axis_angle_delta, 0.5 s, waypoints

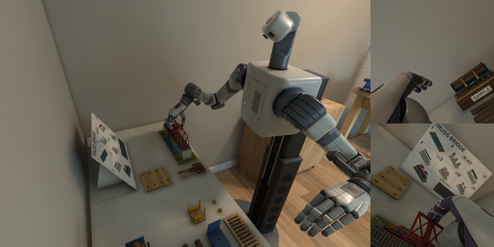R 443 -225 194, 0 0 -100, 97 23 0, 50, tips 15 13 124, 24 78 125, 7 77 126, -10 42 56, -22 41 51. L 209 499 328, 56 14 -82, -79 -21 -58, 96, tips 15 12 123, 21 -106 124, 4 -106 125, -13 -107 122, -28 -104 102. Base. Camera 568 729 778, -16 -85 -51, -98 18 1

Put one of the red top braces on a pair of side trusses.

right position: 0.8 -12.3 0.0; rotation: 0.27 -0.08 0.96 0.9; gripper: 3.6; thumb: 0.1 1.3 -0.1; index: -0.1 -0.6 -0.1; middle: 0.0 -0.7 -0.1; ring: 0.0 0.0 0.0; little: 0.1 0.0 0.0
left position: 0.0 0.0 0.0
base: 0.0 -0.1 0.0
